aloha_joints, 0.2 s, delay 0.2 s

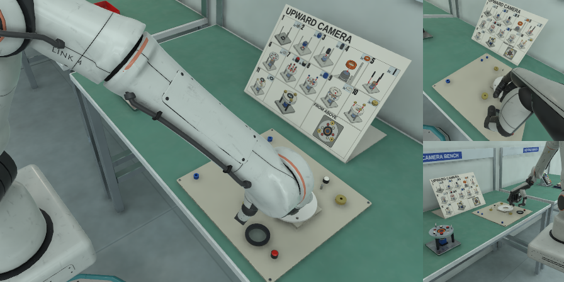R joints 46 24 111 32 58 -98, 495 -246 57, -15 27 -95, 98 17 -11, 12, tips 25 43 155, 25 91 156, 9 61 105, -14 57 94, -30 56 85. Torso joints 503. Camera 101 -565 720, 48 56 -68, 76 -65 0
[0.801, 0.414, 1.936, 0.552, 1.011, -1.705, 0.09, 0.025, 0.043, 0.155, 0.025, 0.091, 0.156, 0.009, 0.061, 0.105, -0.014, 0.057, 0.094, -0.030, 0.056, 0.085, 0.503]

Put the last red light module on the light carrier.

[0.939, 0.382, 2.054, 0.947, 0.790, -2.169, 0.09, 0.025, 0.042, 0.155, 0.025, 0.091, 0.157, 0.009, 0.061, 0.105, -0.015, 0.057, 0.093, -0.030, 0.056, 0.085, 0.503]
